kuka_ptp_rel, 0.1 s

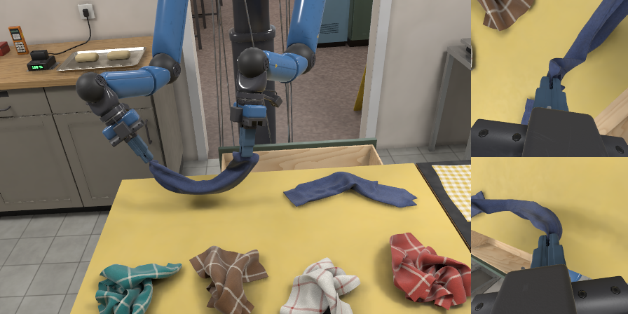R joints 25 21 88 34 -109 -28, 552 -302 959, 18 50 -84, 30 -85 -44, 3. L joints -28 21 93 -3 -92 -37, 572 -39 970, 35 -14 -93, -86 -45 -26, 3. Torso joints 741. Base. Camera 1493 -18 1547, -84 -4 -54, -1 100 -7

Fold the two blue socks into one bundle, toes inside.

R: GRIP(0.0)
L: PTP_REL {A1 0.31, A2 0.17, A3 -0.17, A4 0.44, A5 -0.37, A6 3.59}
L: GRIP(0.0)
